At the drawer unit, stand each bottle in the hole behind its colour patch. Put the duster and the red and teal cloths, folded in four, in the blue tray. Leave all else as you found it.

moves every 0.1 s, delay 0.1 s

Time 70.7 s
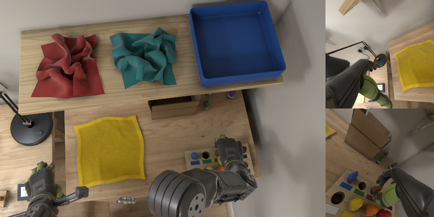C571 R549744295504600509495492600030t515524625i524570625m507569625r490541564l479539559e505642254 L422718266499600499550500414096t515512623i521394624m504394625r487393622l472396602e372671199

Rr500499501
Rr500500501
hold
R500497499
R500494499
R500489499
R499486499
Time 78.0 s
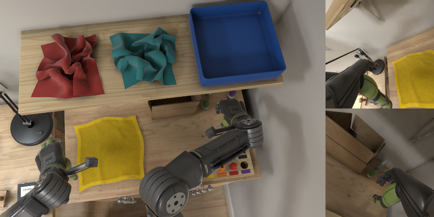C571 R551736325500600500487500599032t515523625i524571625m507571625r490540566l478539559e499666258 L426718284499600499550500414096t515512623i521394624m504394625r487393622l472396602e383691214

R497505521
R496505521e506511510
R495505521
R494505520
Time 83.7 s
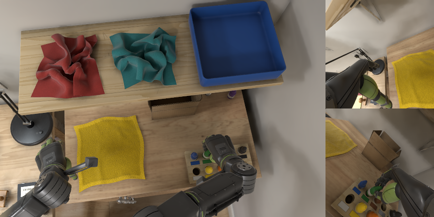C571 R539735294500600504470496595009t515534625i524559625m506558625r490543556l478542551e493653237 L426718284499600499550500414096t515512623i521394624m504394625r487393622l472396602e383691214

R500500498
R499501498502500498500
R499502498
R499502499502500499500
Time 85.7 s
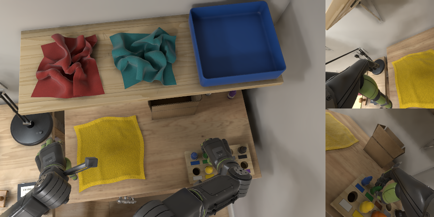C571 R539744294502600507470494595009t515534625i524559625m506558625r490543556l478542551e496654239 L426718284499600499550500414096t515512623i521394624m504394625r487393622l472396602e383691214

hold
hold
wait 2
Rt500506498i499498499m500496498
Rt501500500i500501500m500499500
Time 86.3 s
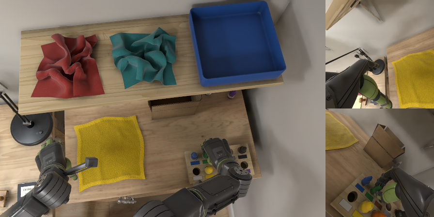C571 R539744294502600507470494595009t515534625i524559625m506558625r490543556l478542551e496654240 L426718284499600499550500414096t515512623i521394624m504394625r487393622l472396602e383691214

Rt500498500i500502500m500502500
Rt500496500i500504500m500504500
Rt500489499i500510500m500511499r500499502l500499501
Rt500491499i500510500m500510500r500498506l501497503
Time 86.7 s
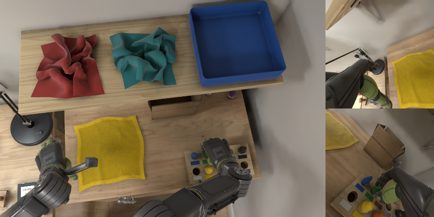C571 R539744294502600507470494595014t515532625i524561625m506560625r490543556l478542551e496654240 L426718284499600499550500414096t515512623i521394624m504394625r487393622l472396602e383691214

Rt500495499i500505500r500498506l500499504
Rt500499500m500502500r500500502l500499503
Rr500499503l500501504
Rt500501500r500499503
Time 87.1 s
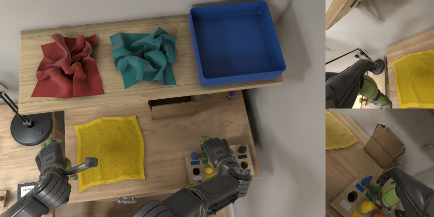C571 R539744294502600507470494595031t515524624i524570625m506570625r490541561l478540555e496654240 L426718284499600499550500414096t515512623i521394624m504394625r487393622l472396602e383691214

hold
Rr500500502l500500501
hold
R499496499r500501502
R499492499l501499501
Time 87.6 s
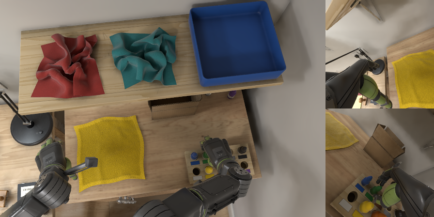C571 R539744294502600507470494595030t515524624i524570625m506570625r490540565l478540558e496654240 L426718284499600499550500414096t515512623i521394624m504394625r487393622l472396602e383691214

R500487499
R500481499
R502479503l500499501
R505482510499502500500
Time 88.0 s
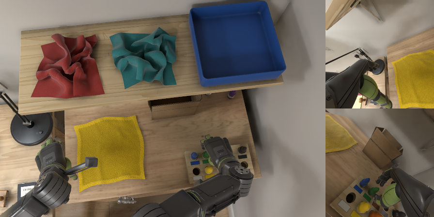C571 R539739294502600507470494595030t515524624i524570625m506570625r490541566l479540559e493654237 L426718284499600499550500414096t515512623i521394624m504394625r487393622l472396602e383691214

R510489519498503500500
R515496527498504501500
R517500531499504501500
R518501532499505500500e516511522
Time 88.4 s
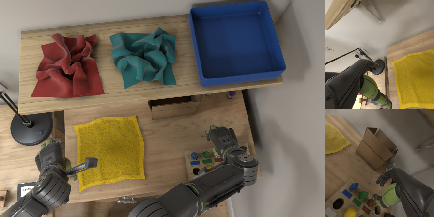C571 R543734302502600504473496596030t515524624i524570625m506570625r490541566l478539560e494656242 L426718284499600499550500414096t515512623i521394624m504394625r487393622l472396602e383691214

R517501532499505500500
R517500531499505501500
R517500531499505501500
R517501531499505500500
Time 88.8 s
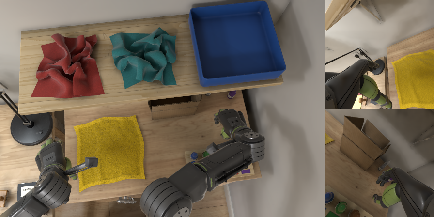C571 R551735316501600502480499598030t515524624i524570625m506570625r490541566l478539560e501662252 L426718284499600499550500414096t515512623i521394624m504394625r487393622l472396602e383691214

R515502532499504500500
R511503533500503500500
R507504534e516519518
R504505534
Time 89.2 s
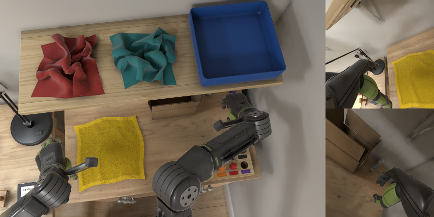C571 R557737331500600499486501599030t515524624i524570625m506570625r490541566l478539560e507670262 L426718284499600499550500414096t515512623i521394624m504394625r487393622l472396602e383691214

R503506534
R503506534
R507506531
R514505522
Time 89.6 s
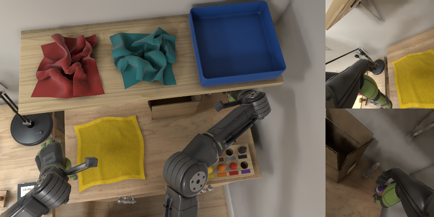C571 R559740346500600499486501599030t515524624i524570625m506570625r490541566l478539560e514680270 L426718284499600499550500414096t515512623i521394624m504394625r487393622l472396602e382691214

R518504513
R516504506
R511505502
R504506500
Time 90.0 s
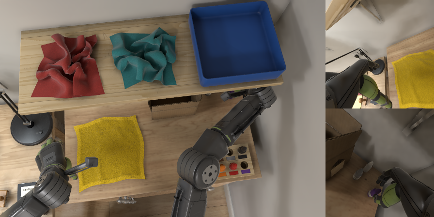C571 R565743354500600499486501599030t515524624i524570625m506570625r490541566l478539560e523689274 L426718284499600499550500414096t515512623i521394624m504394625r487393622l472396602e382691214

R500504499
R499501498
hold
hold
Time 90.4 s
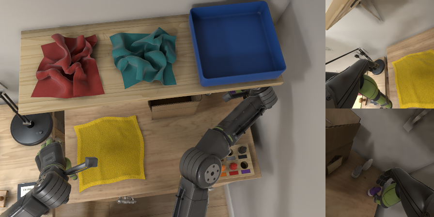C571 R567745354500600500486500599030t515524624i524570625m506570625r490541566l478539560e524690274 L426718284499600499550500414096t515512623i521394624m504394625r487393622l472396602e382691214

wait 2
R499498498t500504500i500496500m500496500
R498498497
Rt500504500i500496500m500496500
Rt500504500i500496500m500496500
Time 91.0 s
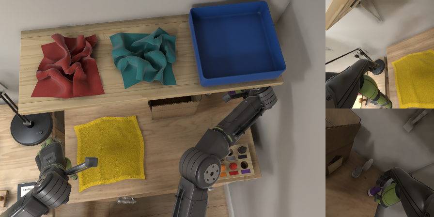C571 R566745354500600500486500599024t515527624i524567625m506567625r490541566l478539560e523690274 L426718284499600499550500414096t515512623i521394624m504394625r487393622l472396602e382691214

Ri500496500m500496500
Rt500503500i500496500m500496500
Rt500503500i500496500m500496500
Rt500504500i500496500m500496500
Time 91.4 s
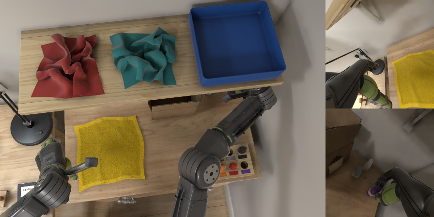C571 R566745354500600500486500599016t515531624i524562625m506562625r490541566l478539560e523690274 L426718284499600499550500414096t515512623i521394624m504394625r487393622l472396602e382691214

Rt500504500i500496500m500496500
Rt500499500m500498500
Rt500505498i499499499m500498499r500500499l500500499
Rt501511497i499497499m500497498r500500497l501500498
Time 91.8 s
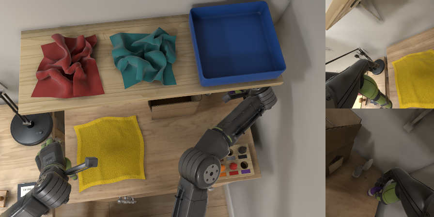C571 R566745354500600500486500599011t515532625i524558625m506559626r490541566l478539560e523690274 L426718284499600499550500414096t515512623i521394624m504394625r487393622l472396602e382691214

Rt501516495i499495498m500495497l501501497
Rt501514496r500500497
Ri499493498m500492497r500500497l501500497
Rr500500497l500500498
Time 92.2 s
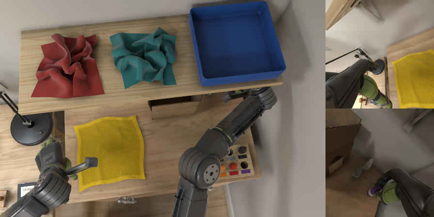C571 R566745354500600500486500599009t515535624i524559625m506559625r490541563l479540557e523690274 L426718284499600499550500414096t515512623i521394624m504394625r487393622l472396602e382691214

Rr500500497l500500498
Rr500500497l500500498
hold
R500495498t502513496r500501497l500501498e504498498
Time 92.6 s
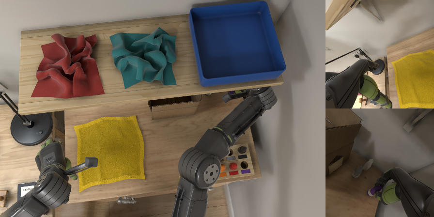C571 R566745354500600500486500599009t515534624i524558625m507559625r490540560l479540554e523690274 L426718284499600499550500414096t515512623i521394624m504394625r487393622l472396602e382691214

R500491497
R501490490
R501491481r499501499l500501499
R503493472
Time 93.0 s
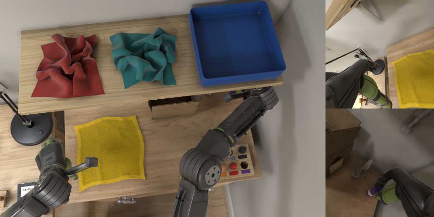C571 R567743352500600500487500599009t515534624i524558625m507559625r490541557l478540552e523687273 L426718284499600499550500414096t515512623i521394624m504394625r487393622l472396602e382691214

R504495465
R505494461r500501499e494477485
R505491460e496476483
R504485462e496478483
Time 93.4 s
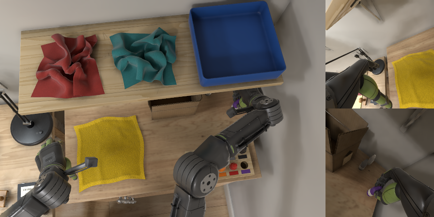C571 R569741339500600501487500599009t516534624i524558625m507559625r490542556l478541551e519678268 L426718284499600499550500414096t515512623i521394624m504394625r487393622l472396602e382691214

R502480464e495480483
R501476466e494481483
R501474466e494482483
R501473467e495483483
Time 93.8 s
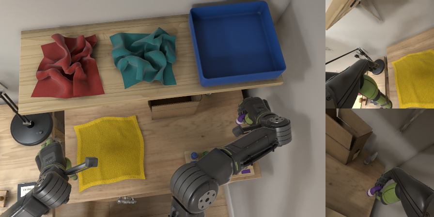C571 R570734323500600501487499599009t516534624i524558625m507559625r490543556l478541551e516668259 L426718284499600499550500414096t515512623i521394624m504394625r487393622l472396602e383691214

R501474466e495484482
R501479465e495485482
R501485464e496487482
R502491461
